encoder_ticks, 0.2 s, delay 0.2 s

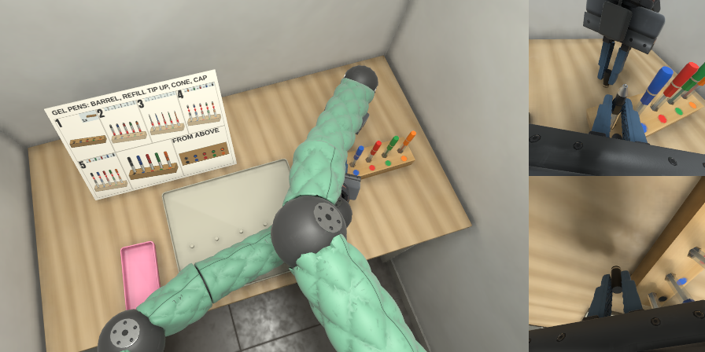R joints 94 -11 121 65 74 78 8, 920 -456 61, -13 20 -97, -85 -53 0, 15. L joints 73 -3 -99 77 12 -46 79, 837 -421 91, 70 -54 -46, -61 -79 0, 15. Torso joints 711. Base. Camera 521 -60 1068, 34 -15 -93, -40 -92 0
3118,1928,3428,2783,2893,2934,2140,15,2883,2011,923,2925,2184,1528,2945,15,711,0,0,2048

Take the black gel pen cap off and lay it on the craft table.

3094,1936,3433,2765,2905,2915,2142,0,2883,2011,923,2924,2182,1527,2945,9,711,0,0,2048
